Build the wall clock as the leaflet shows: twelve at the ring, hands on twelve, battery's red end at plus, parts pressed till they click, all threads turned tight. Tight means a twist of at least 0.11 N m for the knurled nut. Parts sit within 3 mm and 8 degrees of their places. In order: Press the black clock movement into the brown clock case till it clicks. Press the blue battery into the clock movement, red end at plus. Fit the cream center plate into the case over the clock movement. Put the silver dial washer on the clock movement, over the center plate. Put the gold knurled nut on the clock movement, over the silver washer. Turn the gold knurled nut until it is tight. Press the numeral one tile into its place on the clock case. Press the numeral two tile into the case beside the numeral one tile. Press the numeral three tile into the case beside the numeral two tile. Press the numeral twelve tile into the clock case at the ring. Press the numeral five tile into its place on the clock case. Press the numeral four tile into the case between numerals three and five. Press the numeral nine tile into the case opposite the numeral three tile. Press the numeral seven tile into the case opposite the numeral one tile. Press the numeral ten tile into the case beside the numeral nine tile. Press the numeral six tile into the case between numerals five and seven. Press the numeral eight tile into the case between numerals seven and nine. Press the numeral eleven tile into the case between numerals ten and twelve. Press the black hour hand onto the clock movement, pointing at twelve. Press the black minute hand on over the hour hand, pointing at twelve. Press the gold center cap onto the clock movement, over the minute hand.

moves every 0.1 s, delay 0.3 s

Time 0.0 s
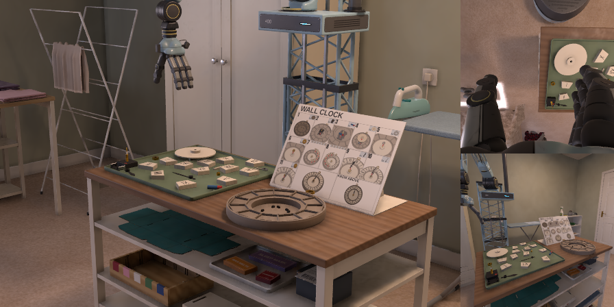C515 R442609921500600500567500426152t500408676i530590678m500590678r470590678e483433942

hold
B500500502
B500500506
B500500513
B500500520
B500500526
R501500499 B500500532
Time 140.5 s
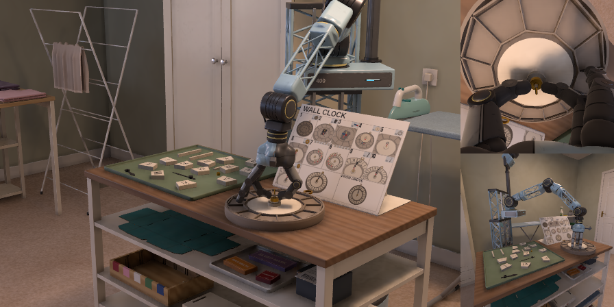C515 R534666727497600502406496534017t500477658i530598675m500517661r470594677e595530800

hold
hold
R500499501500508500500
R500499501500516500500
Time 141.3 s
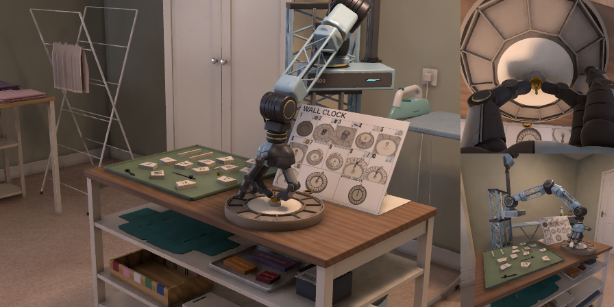C515 R534666727498600503425496566017t500477658i530598675m500517661r470594677e597533799

hold
R500500500
hold
hold
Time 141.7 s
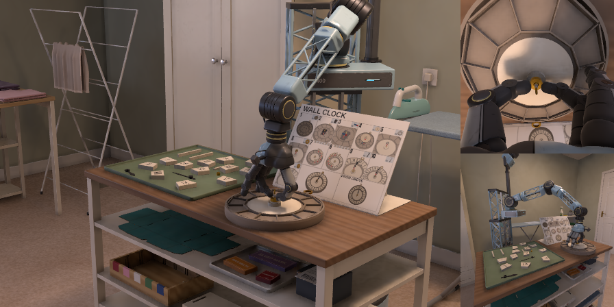C515 R534666727498600503433496574017t500477658i530598675m500517661r470594677e598534799

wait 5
Rt500508496i500499500
Rt500504499m500494497
Rt500499500i500501500m500499500
Ri500501500m500501500
Rt500499500
Rt500498500m500502500
Rt500498500i500504497m500504500r500506497
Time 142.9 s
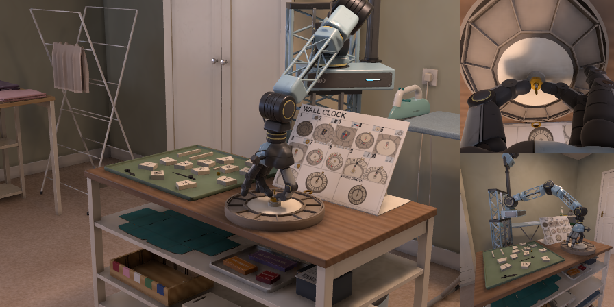C515 R534666727498600503433496574018t500476659i530599675m500517661r470594677e598534799

Rt500495500i500514492m500507500r500517491
Rt500496499i500520487m500507499r500517491
Rt500498499i500519487r500516490
Ri500512490r500513490
Ri500509492r500511491
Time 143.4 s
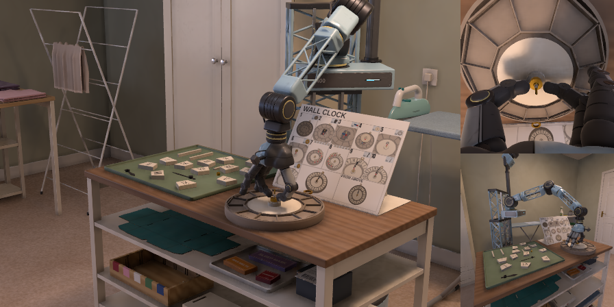C515 R534666727498600504433496574027t500473658i530611668m500523661r470608670e598534799

Ri500505496r500510492
R500498500i500505496
R500496500i500505496
R500491500i500503497
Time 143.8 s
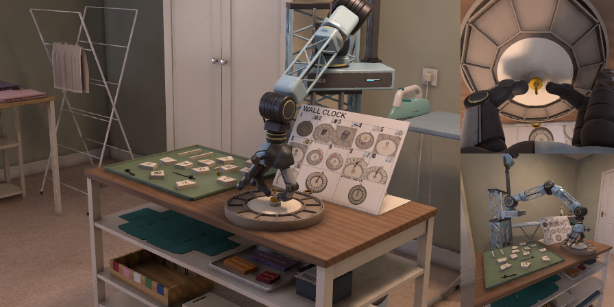C515 R534666727498600504433496574030t500472657i530620662m500526660r470621660e598534799

R500486500i500502498
R500481500
R499478501t500499500
R496481506t500496500m500504500
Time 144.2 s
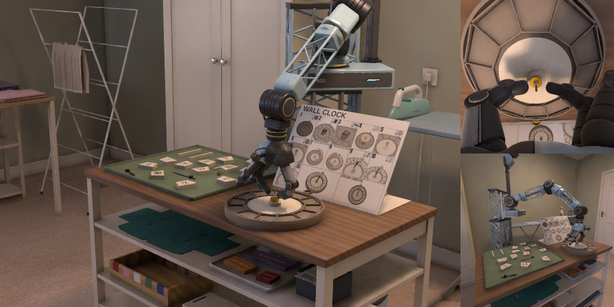C515 R534662727498600503433496574030t500472657i530624658m500526660r470625657e598531800

R491486514t500493500m500507500
R482493526500497500500
R473498538500493500500
R467502547500488500500
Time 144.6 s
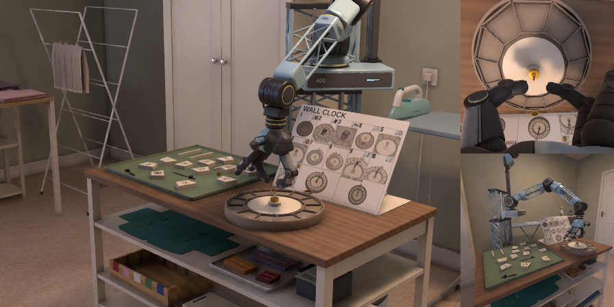C515 R533655730498600503433496574036t500470657i530624657m500529660r470625657e598525802

R463503551500484500500
R463504553501481500500
R463504554501480500500e470480514
R464504553500480500500
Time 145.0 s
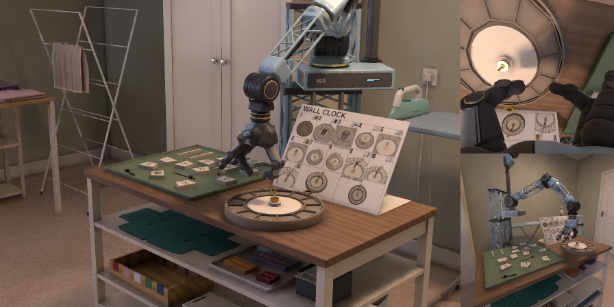C515 R519655749497600502421497561044t500466657i530624657m500533660r470625657e590514807

R464504553500480500500
R463504553501480500500
R463504553501480500500
R463504553500481500500
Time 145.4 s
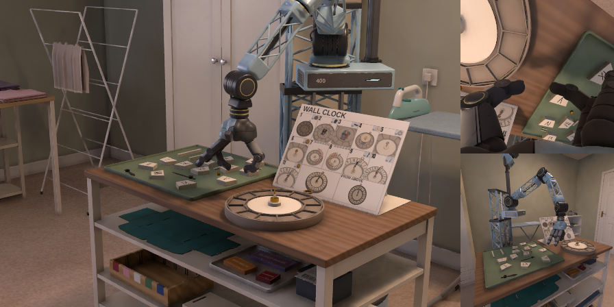C515 R503657772496600501406496534044t500466657i530624657m500533660r470625657e574505814

R463504554500481500500
R463505554501480500500
R464505553500480500500
R464504552500481500500
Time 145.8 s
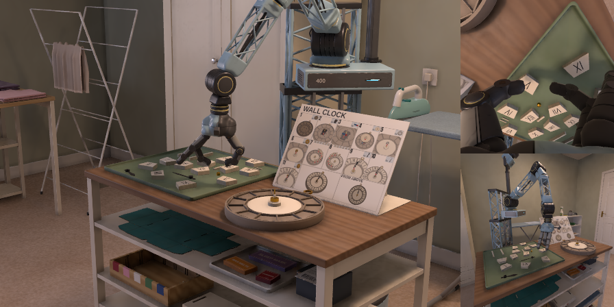C515 R487659795496600500400496504044t500466657i530624657m500533660r470625657e555499826

R464504552500481500500
R465504550500481500500
R465504550500481500500
R465504551500482500500
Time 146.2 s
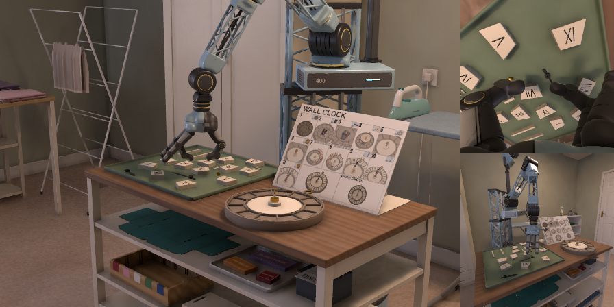C515 R472661818496600499404496474044t500466657i530624657m500533660r470625657e535496841

R464504552500482500500
R465505552500484499500
R466506550500489499500
R471507542500494500500
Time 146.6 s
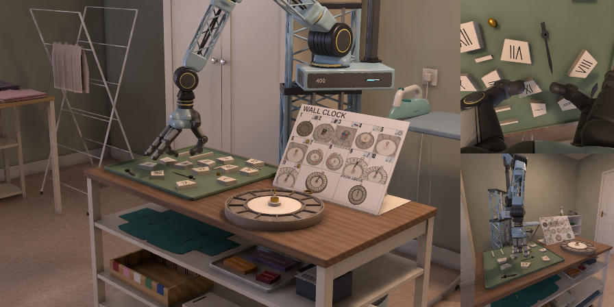C515 R456663840496600498415496447044t500466657i530624657m500533660r470625657e519496858

R480509529
R488508517
R495506507
R499504502
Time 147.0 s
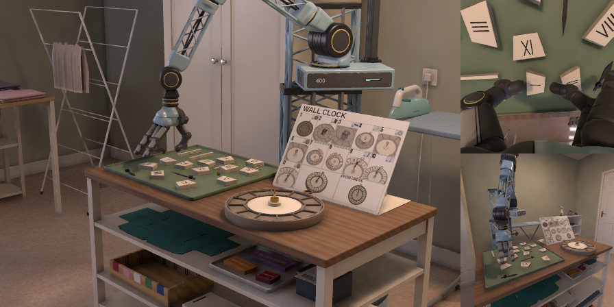C515 R444666858497600498422496438044t500466657i530624657m500533660r470625657e507500872

hold
hold
hold
hold
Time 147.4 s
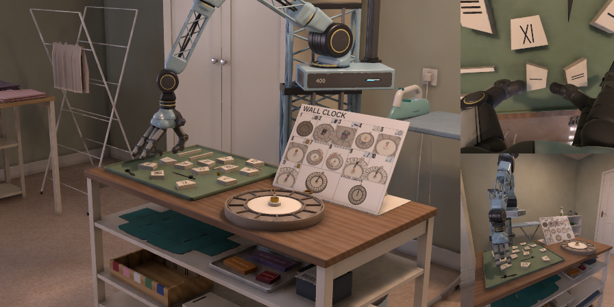C515 R442668860497600498422496438044t500466657i530624657m500533660r470625657e506501873

hold
R501505499500499500500
R501510499
R500511499
R500509499t500499500m500498500
R500506500t500497502m500499500
